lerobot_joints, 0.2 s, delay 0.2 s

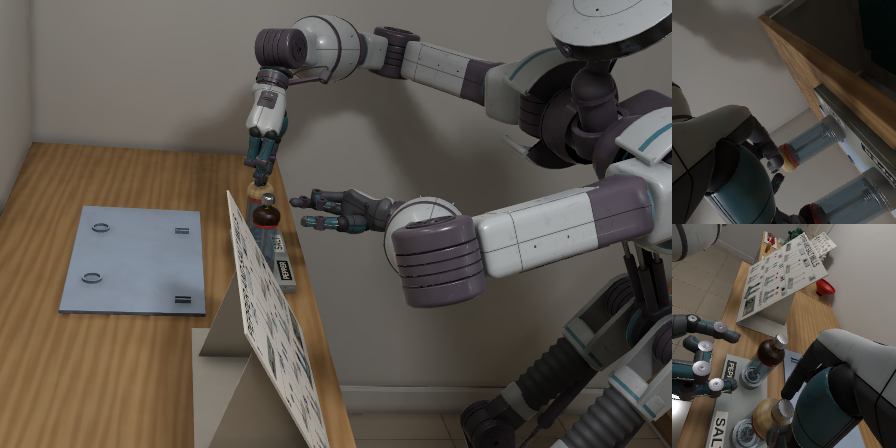R joints 107 74 -71 115 102 -63 -22, 637 -295 176, 1 -1 -100, 49 87 0, 20, tips 22 30 153, 22 86 155, 9 55 93. L joints 112 15 -116 130 -26 -82 16, 573 -201 133, 100 -4 0, 4 100 1, 43, tips 22 -15 153, 22 -102 154, 8 -55 93. Torso joints 413. Base. Camera 1065 1231 809, -33 -85 -42, -94 30 13
{"right_j1.pos": 106.7, "right_j2.pos": 73.9, "right_j3.pos": -71.0, "right_j4.pos": 115.1, "right_j5.pos": 102.2, "right_j6.pos": -63.0, "right_j7.pos": -22.2, "right_grip.pos": 17, "right_thumb_x.pos": 21.7, "right_thumb_y.pos": 29.7, "right_thumb_z.pos": 153.3, "right_index_x.pos": 22.3, "right_index_y.pos": 86.5, "right_index_z.pos": 154.5, "right_middle_x.pos": 8.7, "right_middle_y.pos": 54.6, "right_middle_z.pos": 92.6, "left_j1.pos": 112.4, "left_j2.pos": 14.7, "left_j3.pos": -115.9, "left_j4.pos": 130.5, "left_j5.pos": -25.6, "left_j6.pos": -81.5, "left_j7.pos": 15.9, "left_grip.pos": 36, "left_thumb_x.pos": 21.6, "left_thumb_y.pos": -14.7, "left_thumb_z.pos": 152.8, "left_index_x.pos": 21.6, "left_index_y.pos": -101.7, "left_index_z.pos": 154.5, "left_middle_x.pos": 8.4, "left_middle_y.pos": -54.8, "left_middle_z.pos": 92.6, "t1.pos": 412.7, "forward.pos": 0.0, "left.pos": 0.0, "turn_left.pos": 0.0}

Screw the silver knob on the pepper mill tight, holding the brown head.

{"right_j1.pos": 109.3, "right_j2.pos": 69.1, "right_j3.pos": -68.6, "right_j4.pos": 111.8, "right_j5.pos": 108.1, "right_j6.pos": -69.7, "right_j7.pos": -28.5, "right_grip.pos": 17, "right_thumb_x.pos": 21.6, "right_thumb_y.pos": 30.3, "right_thumb_z.pos": 153.0, "right_index_x.pos": 21.9, "right_index_y.pos": 86.6, "right_index_z.pos": 154.5, "right_middle_x.pos": 8.7, "right_middle_y.pos": 54.7, "right_middle_z.pos": 92.8, "left_j1.pos": 112.5, "left_j2.pos": 17.8, "left_j3.pos": -116.5, "left_j4.pos": 131.4, "left_j5.pos": -26.5, "left_j6.pos": -81.5, "left_j7.pos": 16.3, "left_grip.pos": 36, "left_thumb_x.pos": 21.6, "left_thumb_y.pos": -14.9, "left_thumb_z.pos": 152.8, "left_index_x.pos": 21.7, "left_index_y.pos": -101.6, "left_index_z.pos": 154.5, "left_middle_x.pos": 8.4, "left_middle_y.pos": -54.8, "left_middle_z.pos": 92.5, "t1.pos": 413.2, "forward.pos": 0.1, "left.pos": 0.1, "turn_left.pos": 0.0}
